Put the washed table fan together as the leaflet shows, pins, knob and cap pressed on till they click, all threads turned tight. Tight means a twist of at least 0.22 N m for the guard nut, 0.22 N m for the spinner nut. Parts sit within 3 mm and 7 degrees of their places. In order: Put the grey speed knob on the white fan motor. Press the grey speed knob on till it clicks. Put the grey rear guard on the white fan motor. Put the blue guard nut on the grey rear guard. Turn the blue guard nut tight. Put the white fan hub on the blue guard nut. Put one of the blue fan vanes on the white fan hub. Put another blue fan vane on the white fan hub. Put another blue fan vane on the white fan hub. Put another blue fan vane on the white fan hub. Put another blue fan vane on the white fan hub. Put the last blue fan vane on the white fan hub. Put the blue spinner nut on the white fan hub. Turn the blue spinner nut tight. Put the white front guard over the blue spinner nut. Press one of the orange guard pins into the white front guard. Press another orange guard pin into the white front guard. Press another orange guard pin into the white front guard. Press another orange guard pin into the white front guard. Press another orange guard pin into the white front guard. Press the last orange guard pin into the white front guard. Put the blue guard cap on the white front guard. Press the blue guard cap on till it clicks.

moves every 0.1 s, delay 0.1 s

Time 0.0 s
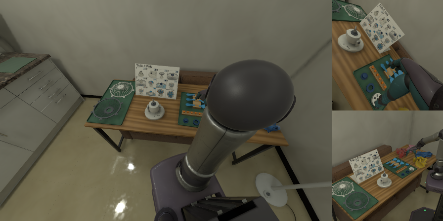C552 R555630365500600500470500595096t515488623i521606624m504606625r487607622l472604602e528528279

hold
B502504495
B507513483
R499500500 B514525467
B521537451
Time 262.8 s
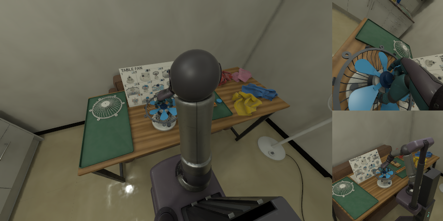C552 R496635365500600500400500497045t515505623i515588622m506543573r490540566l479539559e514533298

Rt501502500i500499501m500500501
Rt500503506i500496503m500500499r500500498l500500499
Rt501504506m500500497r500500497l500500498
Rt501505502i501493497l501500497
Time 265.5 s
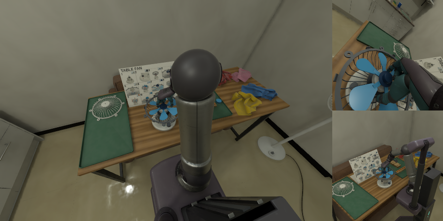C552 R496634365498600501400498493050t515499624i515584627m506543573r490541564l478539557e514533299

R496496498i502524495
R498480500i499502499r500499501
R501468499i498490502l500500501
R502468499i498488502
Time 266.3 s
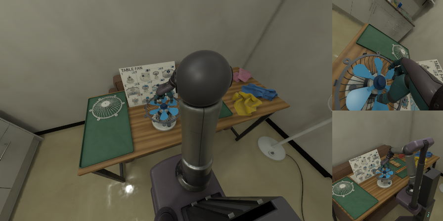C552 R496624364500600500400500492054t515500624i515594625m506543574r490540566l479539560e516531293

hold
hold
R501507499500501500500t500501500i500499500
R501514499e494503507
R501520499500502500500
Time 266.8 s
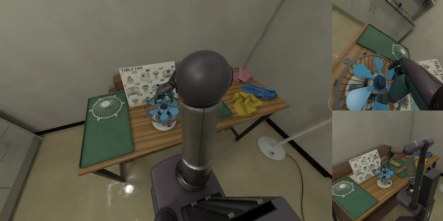C552 R496626364500600500400500493053t515500624i515593625m506543574r490540566l479539560e516532294

R501521499500502500500
R501521499500502500500
R502520499500502500500
R501514499
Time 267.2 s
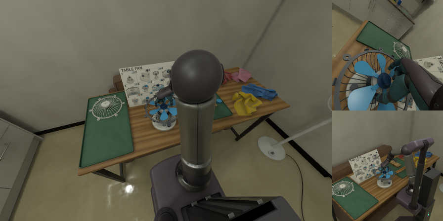C552 R496633364500600500400500495053t515501624i515593625m506543574r490540566l479539560e514532297

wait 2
R501500499
Rm500500501
Rt500503499i500495497
Rt500506496i500494496
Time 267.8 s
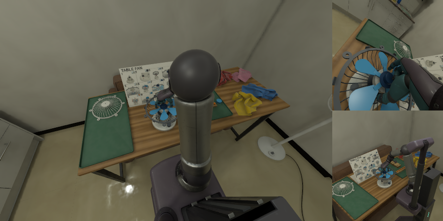C552 R496635364500600500400500496052t515501624i515593625m506543574r490540566l479539560e513533298

Rt500506494i500494493
Rt500505493i500495492
Rt500504493i500501501
Rt500506491
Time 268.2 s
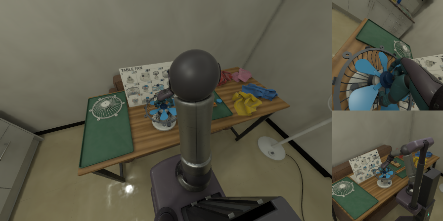C552 R496635364500600500400500496041t516508618i515584617m506543574r490540566l479539560e513533298

Rt500506491
Rt500505493i500500501
Rt501504496
Rt501505498
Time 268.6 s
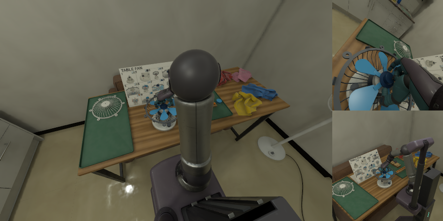C552 R496635364500600500400500496035t516515608i515588622m506543574r490540566l479539560e513533298

hold
Rt500505500
Rt500501500
Rt500502500i500495500m500500499l500500499
Rt500504499i501490500m500500497r500500497l500500497
Rt500506498i501487499l501500497
Rt500507498i501489499m500500497r500500497l501501497
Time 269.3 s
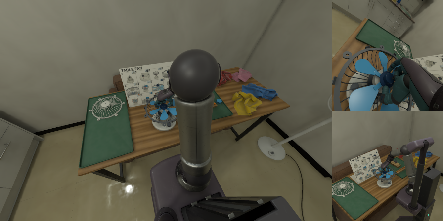C552 R496635364500600500400500496031t516519607i515586622m506543573r490540565l478539559e513533298

Rm500500497r500500497l501501498
Rm500500497r500500497l501501498
Rm500500497r500500497l500500498
Rm500500497r500500497l500500498
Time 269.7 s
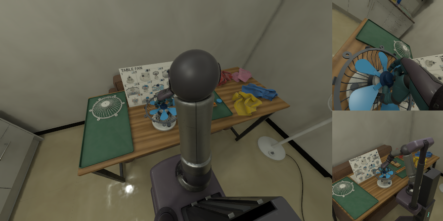C552 R496635364500600500400500496030t517519607i515586622m506543569r490540561l479540555e513533298

Rm500500497l500500498
Rm500500497r500501498l500501498
Rm500500497r500501498l500501498
Rm500501498
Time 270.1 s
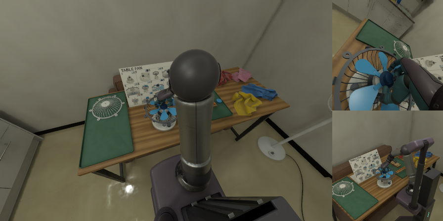C552 R496635364500600500400500496030t517519607i515586622m506544565r490540558l479540553e513533298

Rm500501498r499501499l500501499
Rm500501499
Rr500502499
hold
hold
hold
Rr499501500
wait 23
R500500499500499500500
R500500499500498500500
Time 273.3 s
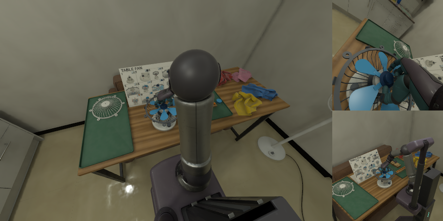C552 R496635364500600500400500496031t517519607i515586622m506545563r490543556l478542551e513533298

R500500499500497500500
R500500499500496500500
R501500499500496500500
R501500499500497500500
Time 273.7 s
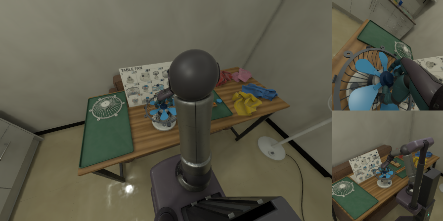C552 R496635365500600500400500493031t517519607i515586622m506545563r490543556l478542551e513533299

R501500499500498500500
hold
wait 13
Rt499506498
hold
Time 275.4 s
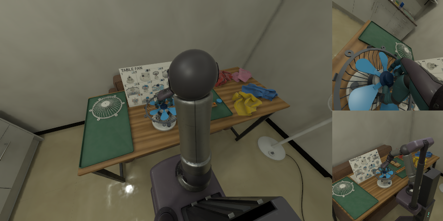C552 R496635364500600500400500491031t517519607i515586622m506545563r490543556l478542551e513534300

hold
hold
hold
R500500499500499500500
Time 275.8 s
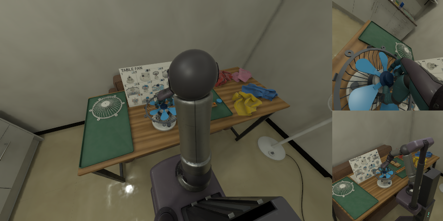C552 R496635364500600500400500491031t516520606i515586622m506545563r490543556l478542551e513534300

R500500499500498500500
hold
R500500499500498500500
hold
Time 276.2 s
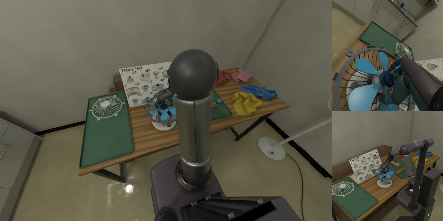C552 R496635365500600500401500489031t516520606i515586622m506545563r490543556l478542551e513534300

hold
Rt501506499
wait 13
Rt501505499i501493500
Rt500501500i500498500
Rt500499500i500501502
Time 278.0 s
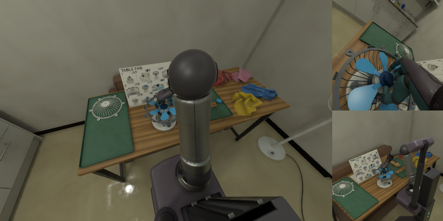C552 R496635365500600499401500488031t516519607i515585622m506545563r490543556l478542551e513534300

Rt499496502i500503504
R501499499t499495505i500505504m500500501
Rt500490513i500510502m500499505r500500503l500500503
Rt500486515i501505500m500500506r500498506l501498505
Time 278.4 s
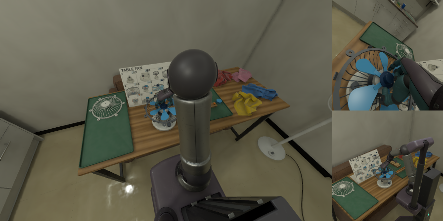C552 R496635364500600499401500488038t515515610i515591626m506545563r490543556l478542551e513534300

Rt500489511i500500499m500500506r501496505l501497505
Rt499487507i500497500m500500506r500498505l501498504
Rt500496502m500499505r500500502l500500503
Rr500501503l500500502
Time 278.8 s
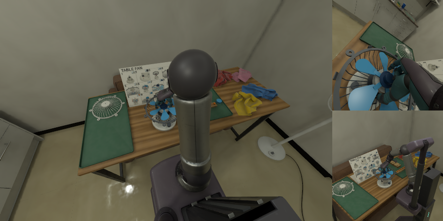C552 R496635364500600499401500488052t515501624i515593625m506544571r490540563l479539557e513534300

Rm500500502r500500502l500500502
Rm500500502
R501500499r500499501
R501497499
R501487499r500500501
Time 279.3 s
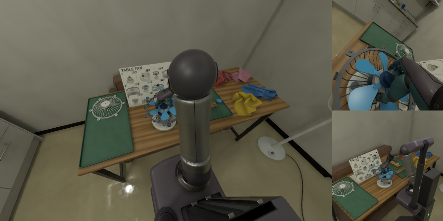C552 R496635365500600499401500488052t515501625i515593626m506543574r490540565l478539559e513534300

R501475499
R501469499
R501471499
R501481499
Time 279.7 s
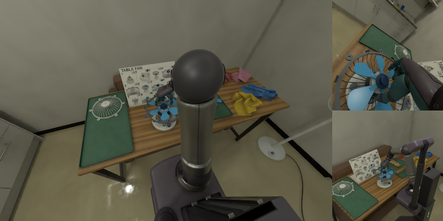C552 R496627364500600500401500488052t515501625i515593626m506543575r490540566l478539559e515532297

R501490500
hold
hold
hold
hold
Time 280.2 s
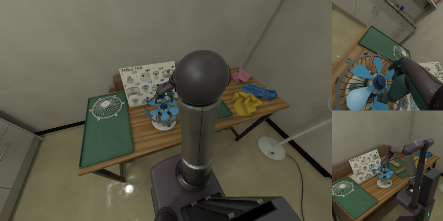C552 R496624365500600499401500488052t515501625i515593626m506543575r490540566l478539559e516532294

Rt500498500i502503500m500500505
Rt500494500i504507500m499507525
Rt500490499i506511499m499532544
Rt500490498i507510498m501557542
Rt500493499i504505499m502549525
